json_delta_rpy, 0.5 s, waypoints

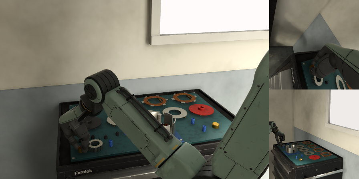R 548 274 21, 8 -13 -99, 84 54 0, 3, tips 20 39 149, 21 69 150, 8 53 82, -13 49 73. Base. Camera -142 362 476, 87 -34 -37, -37 -93 0

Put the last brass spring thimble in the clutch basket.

{"arm": {"position": {"x": 3.2, "y": -37.3, "z": 40.1}, "rotation": {"roll": 0.1, "pitch": -0.7, "yaw": 5.3}, "grip": 0.00, "thumb": {"thumb_x": 0.8, "thumb_y": 4.9, "thumb_z": -1.1}, "index": {"index_x": 0.8, "index_y": -5.1, "index_z": -1.5}, "middle": {"middle_x": 0.0, "middle_y": -0.1, "middle_z": -1.5}, "ring": {"ring_x": 0.0, "ring_y": 0.5, "ring_z": -1.3}}}
